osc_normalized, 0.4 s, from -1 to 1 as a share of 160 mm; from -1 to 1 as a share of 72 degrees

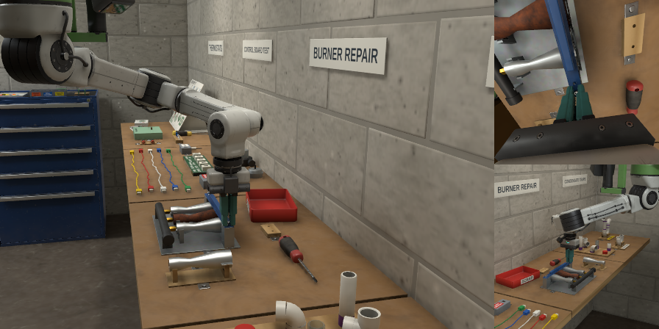R 722 -16 72, 0 0 -100, 100 -3 0, 8. Base. Camera 476 -1125 481, 25 94 -23, 97 -25 1

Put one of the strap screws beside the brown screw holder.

[0.027, 0.012, 0.199, 0.000, 0.000, 0.000, 0.99, 0.000, 0.000, 0.000]
